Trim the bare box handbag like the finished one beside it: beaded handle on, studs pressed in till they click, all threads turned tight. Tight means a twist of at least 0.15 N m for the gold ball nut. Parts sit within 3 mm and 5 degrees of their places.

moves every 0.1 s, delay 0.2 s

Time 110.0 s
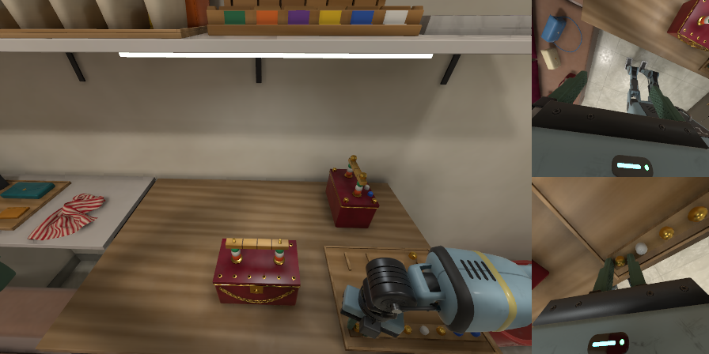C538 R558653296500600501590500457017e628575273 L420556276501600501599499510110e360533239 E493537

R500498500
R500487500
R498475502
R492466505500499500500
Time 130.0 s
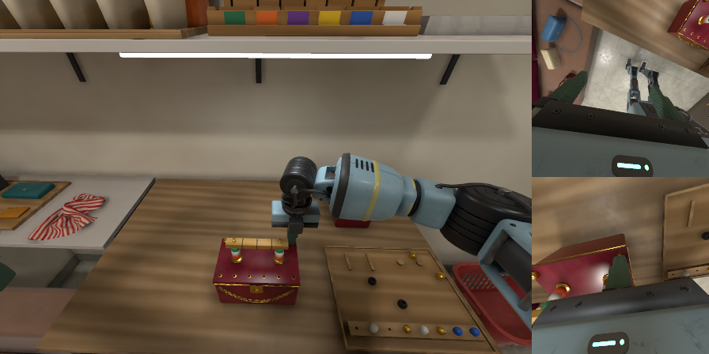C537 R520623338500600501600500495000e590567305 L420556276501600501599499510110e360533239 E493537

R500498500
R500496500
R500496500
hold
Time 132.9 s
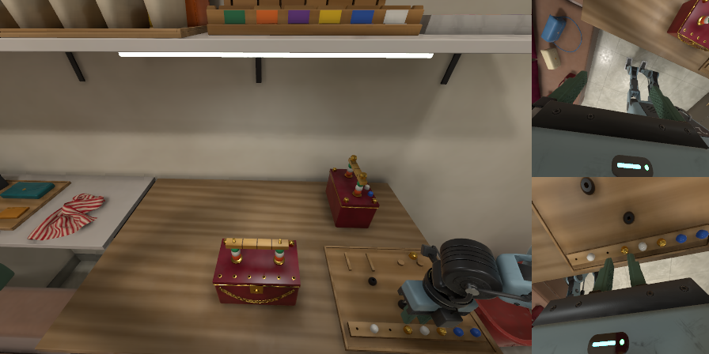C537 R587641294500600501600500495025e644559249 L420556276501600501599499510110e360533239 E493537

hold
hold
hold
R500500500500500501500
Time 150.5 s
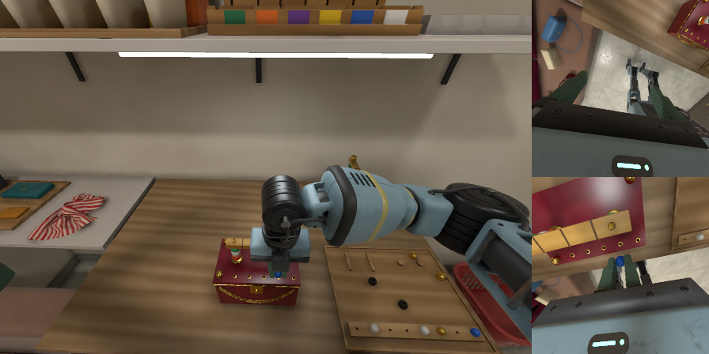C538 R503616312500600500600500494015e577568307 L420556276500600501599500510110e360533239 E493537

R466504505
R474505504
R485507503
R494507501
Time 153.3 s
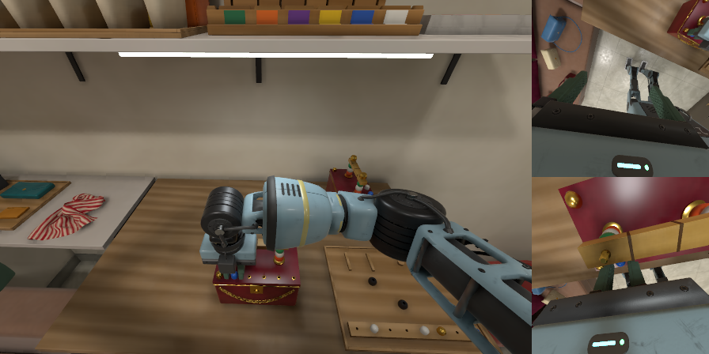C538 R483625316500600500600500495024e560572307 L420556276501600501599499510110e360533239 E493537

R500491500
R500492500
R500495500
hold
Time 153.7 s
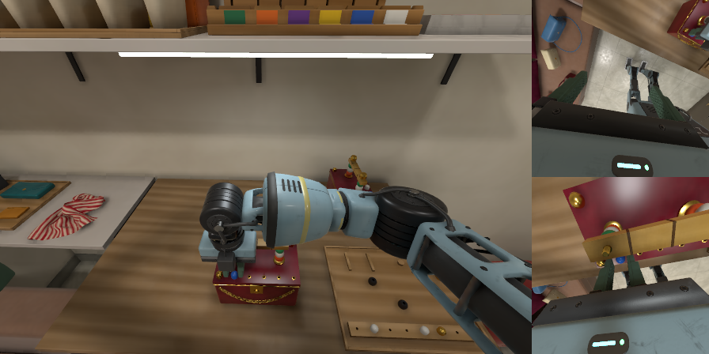C538 R483622316500600500600500495024e560570308 L420556276501600501599499510110e360533239 E493537

hold
hold
R500500500500501500476
hold
hold
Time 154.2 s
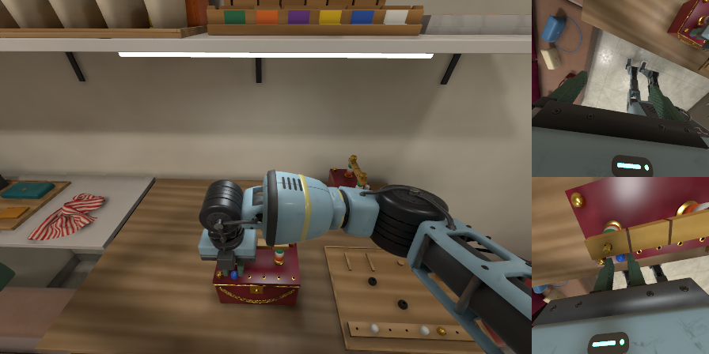C538 R483622316500600500600500494022e560570308 L420556276501600501599499510110e360533239 E493537

hold
hold
hold
R500502500
R500505500
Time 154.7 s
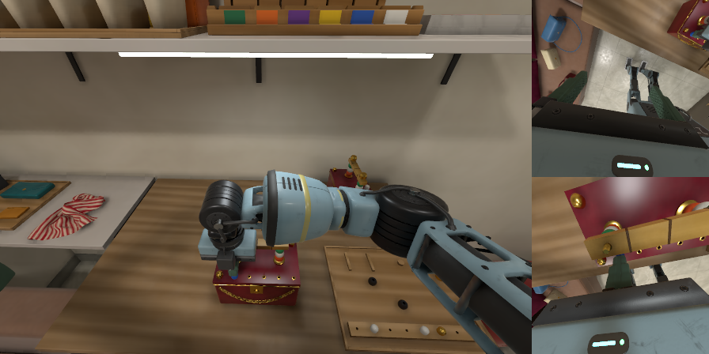C538 R483622316500600500600500494000e560570308 L420556276501600501599499510110e360533239 E493537

R500507500
R500508500
R501510500
R501512500
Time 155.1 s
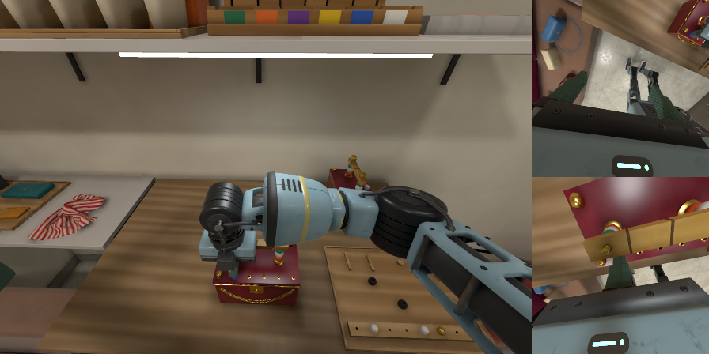C537 R483623316499600500600501494000e560570308 L420556276501600501599499510110e360533239 E493537

R501513500
hold
R501511500
R501507500
R501503500
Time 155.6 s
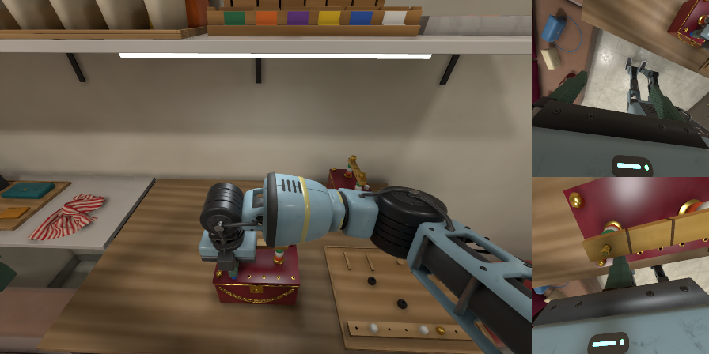C537 R483623316499600500600501494000e560571308 L420556276501600501599499510110e360533239 E493537

R501498500
R501496501
R500497501
hold
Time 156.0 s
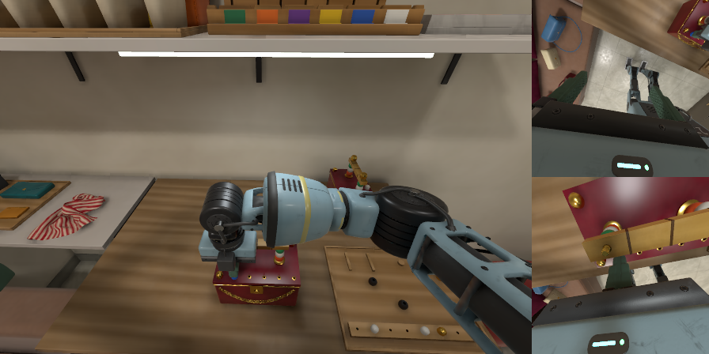C538 R483622316500600500600500494000e560570307 L420556276501600501599499510110e361533239 E493537

hold
hold
R505491498500499500525
R512483497
R524484495
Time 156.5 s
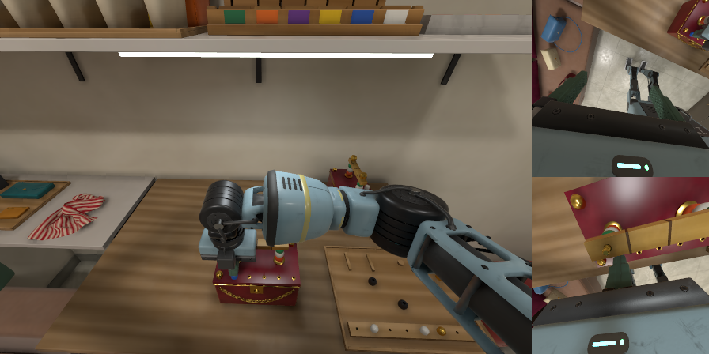C538 R483621316500600500600500494000e561569308 L420556276501600501599499510110e361533239 E493537

R536489492
R544494490
R548498489
R549502489
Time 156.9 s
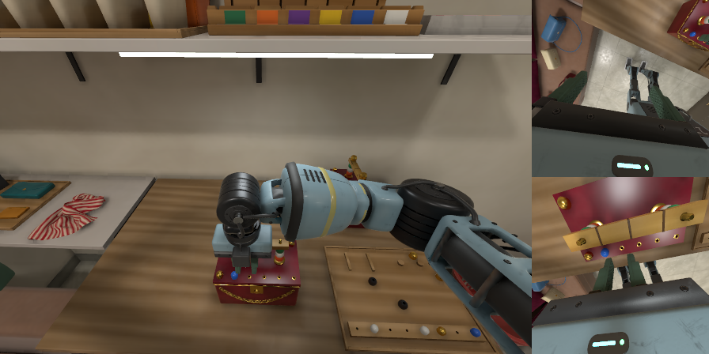C538 R496615313499600500600501495025e576567307 L420556276501600501599499510110e361533239 E493537

R549505489
R549508489
R548512489
R547515489
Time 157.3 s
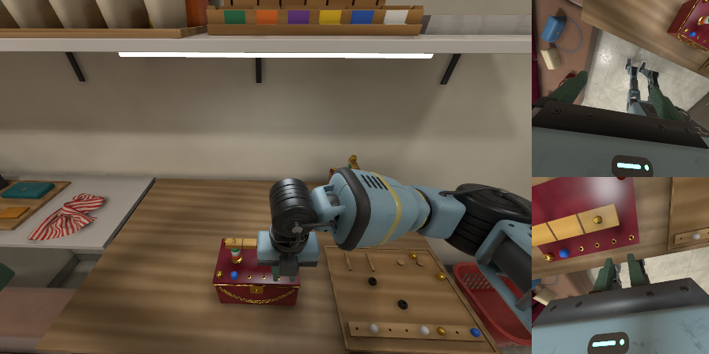C538 R517616308499600501600501495025e598568301 L420556276501600501599499510110e360533239 E493537

R546518490
R544521490
R544522490
R544522490
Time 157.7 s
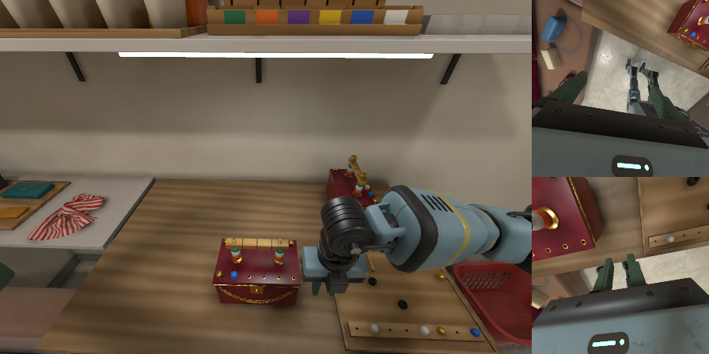C538 R538624303500600501600501495025e617569288 L420556276501600501599499510110e360533239 E493537

R542522490
R538522491
R532520493
R525517494
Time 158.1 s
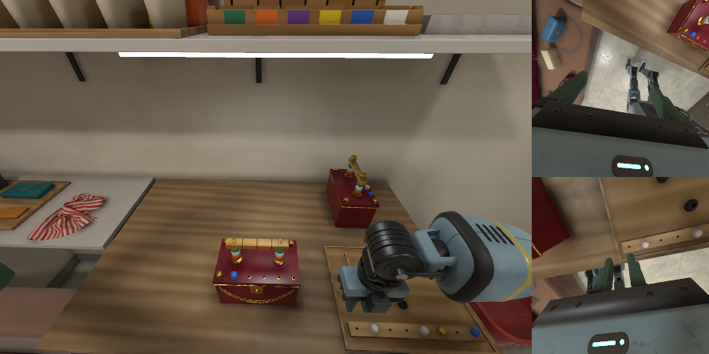C538 R557634298500600501600500495025e631568272 L420556276501600501599499510110e360533239 E493537

R519515496
R511512498
R505509499500501500500
R501505500
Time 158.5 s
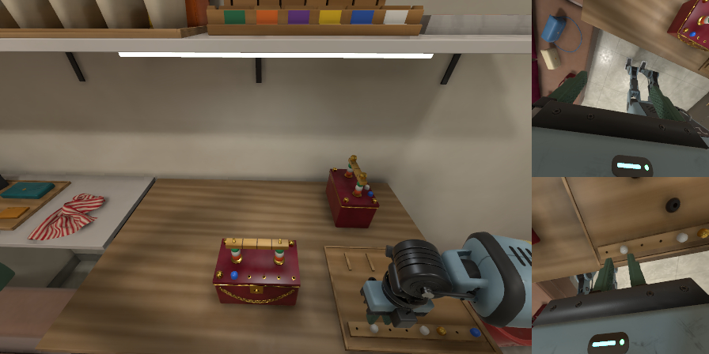C537 R567641296500600501600500495025e636568265 L420556276501600501599499510110e360533239 E493537

hold
hold
hold
hold
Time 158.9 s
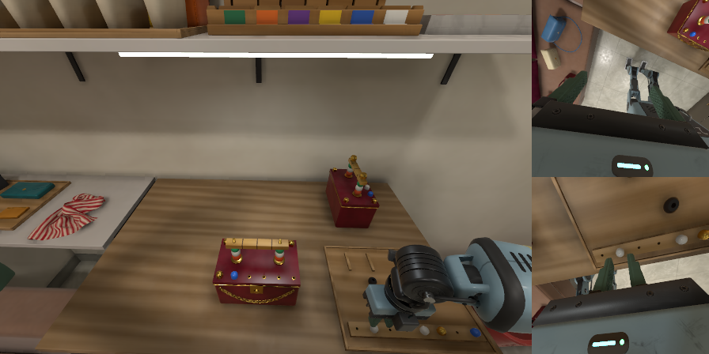C538 R568643296500600501600500494025e636568264 L420556276501600501599499510110e360533239 E493537

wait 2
R500508500e498500503
R500517499
R500519500
R500517500
R500513499
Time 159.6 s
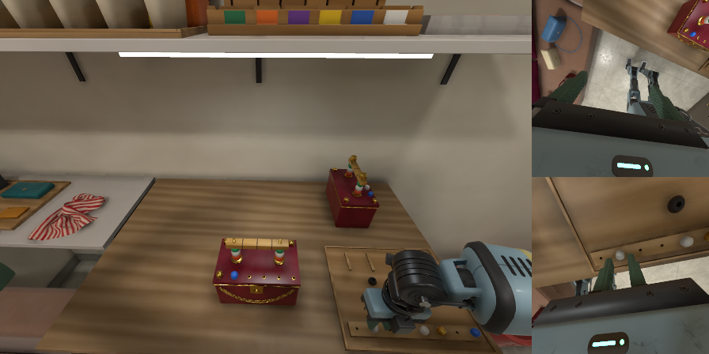C538 R568649296500600501600500494025e635569265 L420556276501600501599499510110e360533239 E493537

R500508499
R500504500
hold
hold
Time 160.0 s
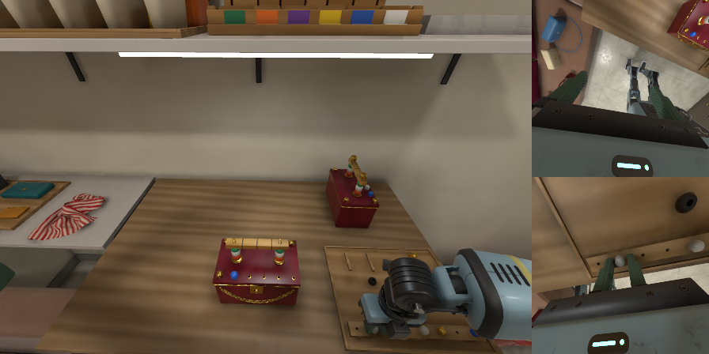C538 R568653295500600501600500494025e634571266 L420556276501600501599499510110e360533239 E493537

hold
R500500500500500500475
hold
hold
hold
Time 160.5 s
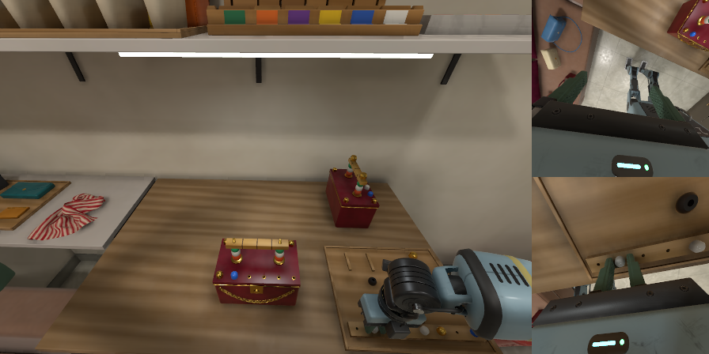C538 R568653295500600501600500494016e634571266 L420556276501600501599499510110e360533239 E493537

R500492500
R499479500
R493470502
R483465505
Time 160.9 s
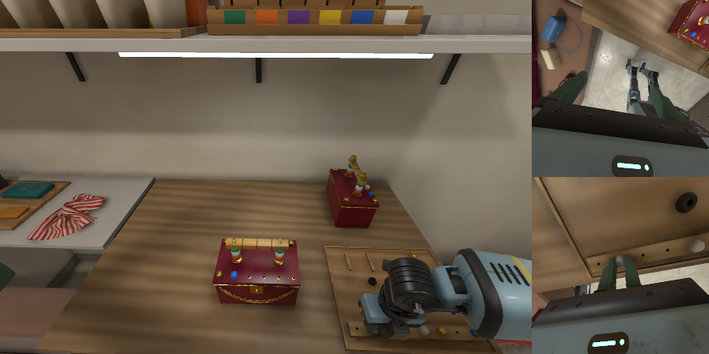C538 R568650295500600501600500494015e635570265 L420556276501600501599499510110e360533239 E493537

R471465508
R462468510
R456471511e468500540
R454473511e463498541
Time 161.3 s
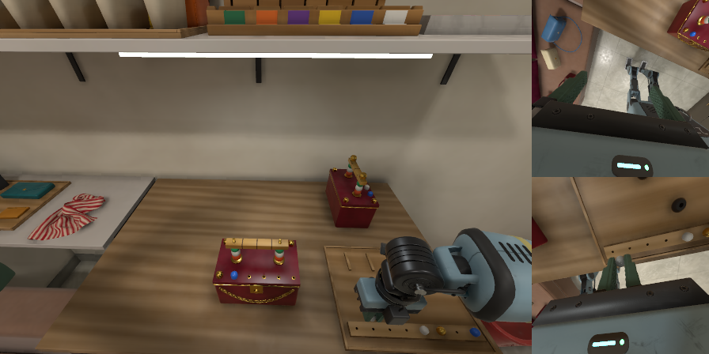C537 R558635298500600501600500494015e629569275 L420556276500600501599499510110e360533239 E493537

R453474512
R452476512
R451479512
R450483512
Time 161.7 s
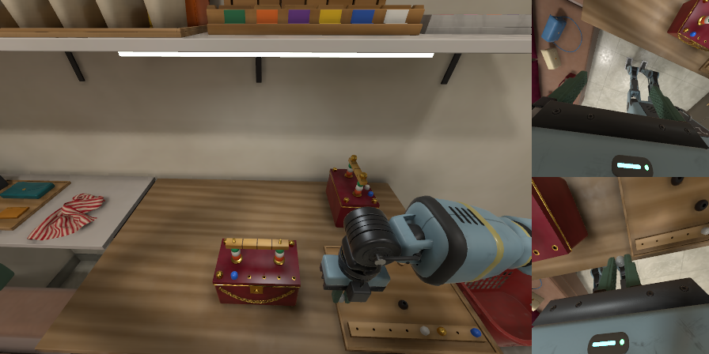C538 R538623303500600500600500494015e612568292 L420556276500600501599500510110e361533239 E493537

R449488513
R447492513
R449496512
R454500512
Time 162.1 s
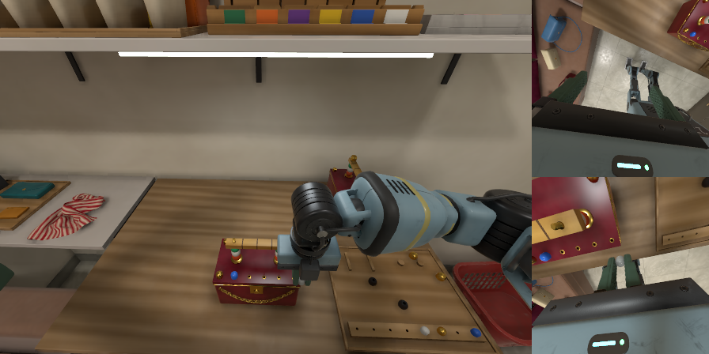C538 R515616309500600500600500494015e590567304 L420556276500600501599500510110e360533239 E493537

R461504510
R469506508
R479508505
R490510503
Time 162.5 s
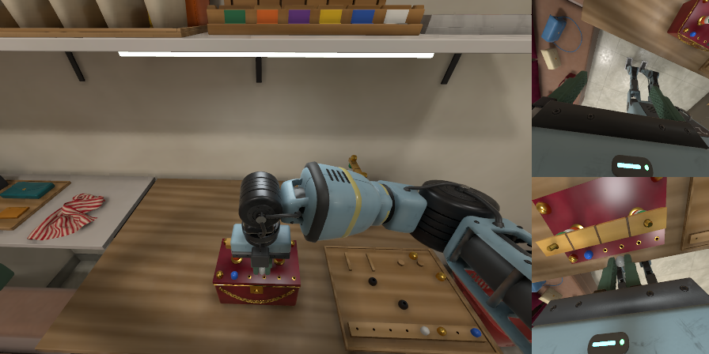C538 R496616314500600500600500494015e572568308 L420556276500600501599499510110e361533239 E493537

R497508501
hold
hold
hold
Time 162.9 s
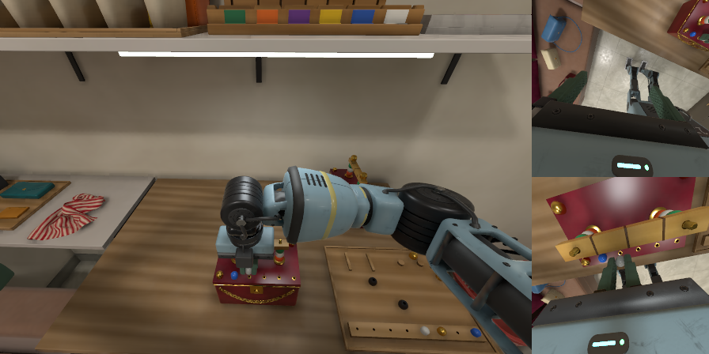C538 R492619315499600500600501494015e569569308 L420556276501600501599499510110e360533239 E493537

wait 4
R500504500
R500508501
R500509501
R500507500
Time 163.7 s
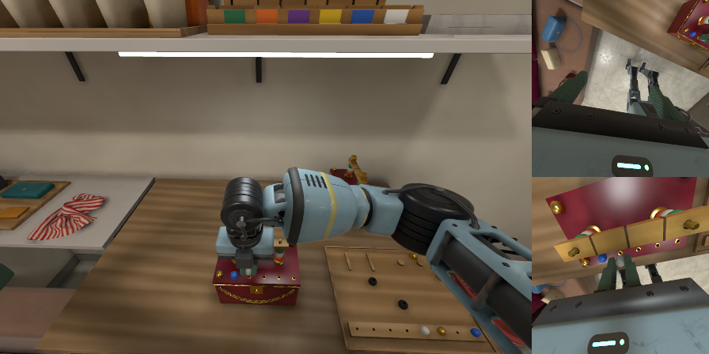C537 R492620315500600500600500494015e569570307 L420556276501600501599499510110e360533239 E493537

R500506500
R500506500
R500505500
R500504500
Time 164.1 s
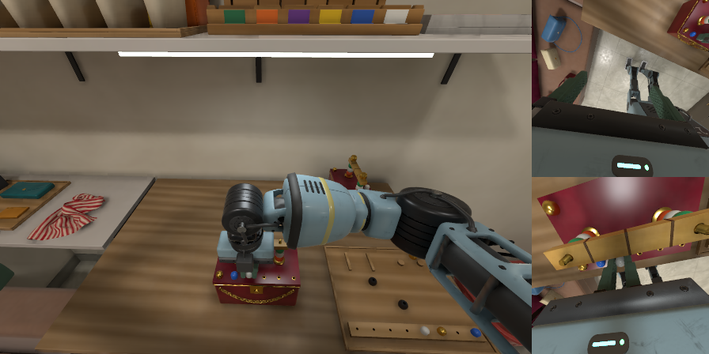C538 R492624315499600500600501494015e569571307 L420556276501600501599499510110e360533239 E493537

R500503500
hold
hold
hold
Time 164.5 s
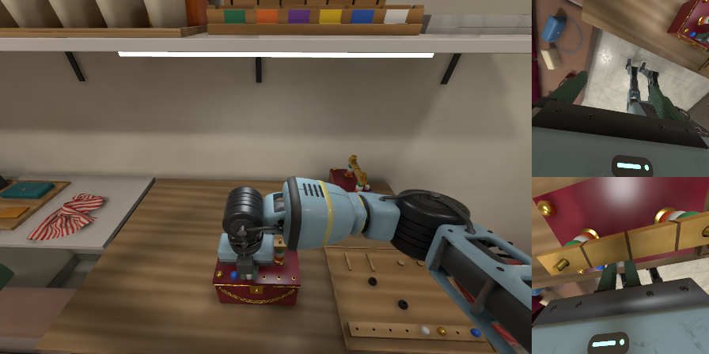C538 R492625315499600500600501494015e569572307 L420556276501600501599499510110e360533239 E493537

R500500500500500500510
R500500500500500500509
hold
hold
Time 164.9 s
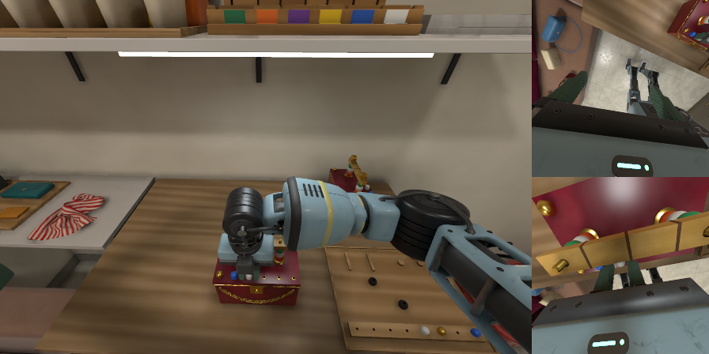C538 R492625315499600500600501494024e569572307 L420556276501600501599499510110e360533239 E493537

R500497500
R500493500
R500491500
R500492500
R500494501
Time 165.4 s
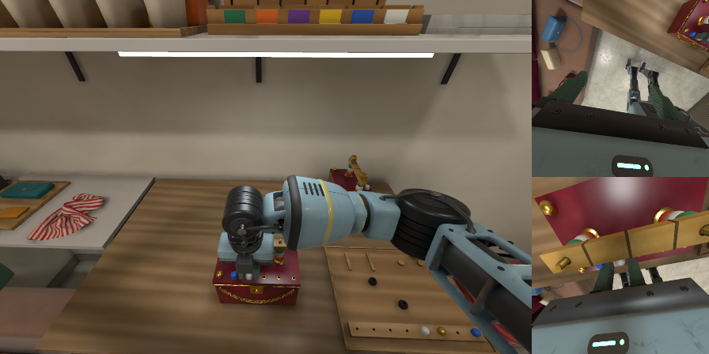C538 R492623315499600500600501494024e569571307 L420556276501600501599499510110e360533239 E493537

hold
hold
hold
R500500500500500500476
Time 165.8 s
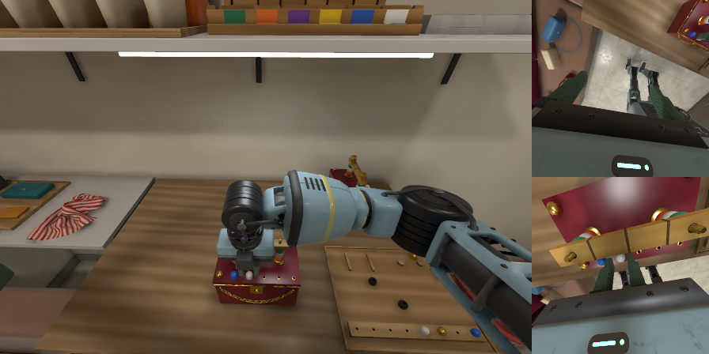C538 R492621315499600500600501494024e569570307 L420556276501600501599499510110e360533239 E493537

hold
hold
hold
R500502500
R500505500
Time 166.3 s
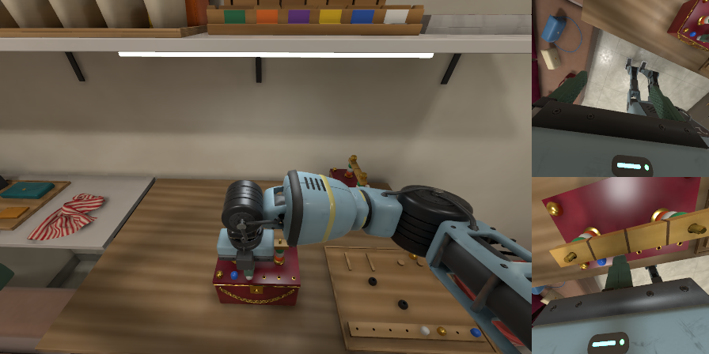C538 R492621315499600500600501494000e569570307 L420556276501600501599499510110e360533239 E493537

R500507500
R500508500
R500510499
R501512499
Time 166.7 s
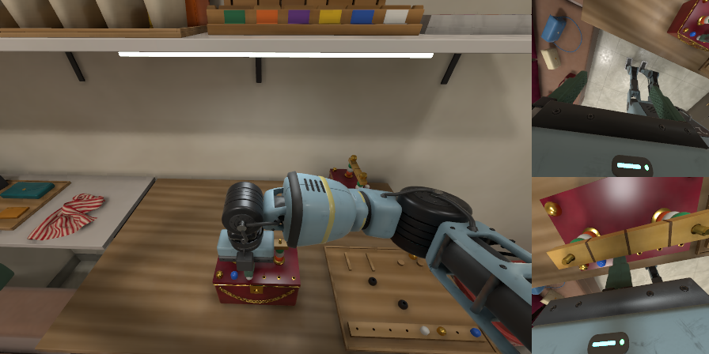C537 R492622316499600500600501494000e569571307 L420556276501600501599499510110e360533239 E493537

R501513500
hold
R500511500
R500507500
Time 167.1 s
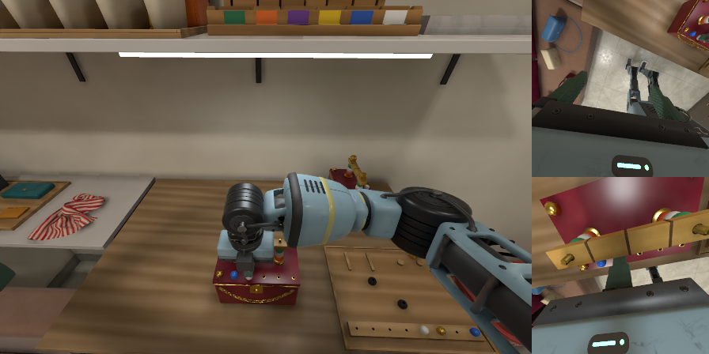C537 R492623316499600501600501494000e569571308 L420556276501600501599499510110e360533239 E493537

R500502500
R500498500
R500496500
hold
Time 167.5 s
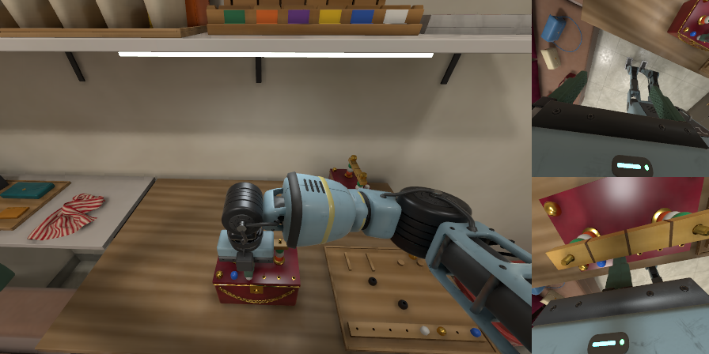C538 R492622315500600500600500494000e569570307 L420556276501600500599499510110e360533239 E493537

hold
hold
R505490499500500500525
R512481497
